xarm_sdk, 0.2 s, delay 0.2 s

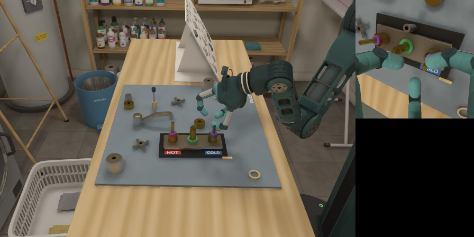R 476 244 114, 43 -4 -90, -90 9 -44, 32, tips 0 -24 136, 21 12 136, -21 12 137. Base. Camera 390 1001 680, 19 -78 -60, -97 -25 1
arm.set_servo_cartesian([475.9, 243.6, 113.6, -154.1, 0.2, -95.6])
arm.set_gripper_position(186)
arm.move_thumb(0.0, -24.3, 136.3)
arm.move_index(21.2, 12.2, 136.4)
arm.move_middle(-21.3, 12.3, 136.6)
base.move(0.0, 0.0, 0.0)

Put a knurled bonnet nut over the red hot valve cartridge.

arm.set_servo_cartesian([475.5, 243.2, 115.5, -154.2, 0.1, -95.7])
arm.set_gripper_position(188)
arm.move_thumb(0.0, -24.2, 136.5)
arm.move_index(21.1, 12.2, 136.1)
arm.move_middle(-21.4, 12.5, 136.6)
